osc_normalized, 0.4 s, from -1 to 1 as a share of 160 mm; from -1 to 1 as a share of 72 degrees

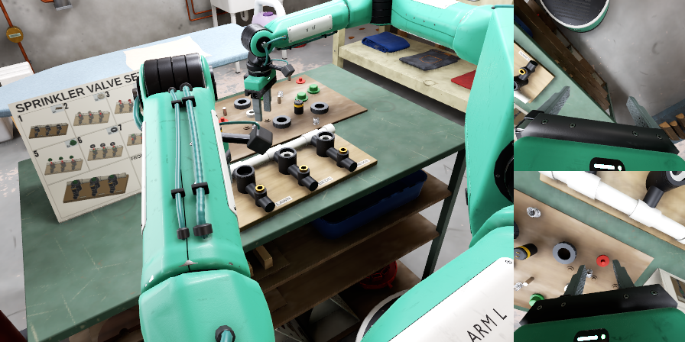R 643 -282 94, 1 1 -100, 7 100 1, 51. L 500 286 240, 0 0 -100, 0 100 0, 110. Base. Camera 255 620 629, 34 -72 -61, -93 -37 -8

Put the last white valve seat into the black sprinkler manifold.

[0.386, -0.469, -0.085, 0.004, 0.001, -0.057, 0.02, 0.000, -0.003, 0.001, 0.000, 0.000, 0.000, -1.00, 0.000, 0.000, 0.000]
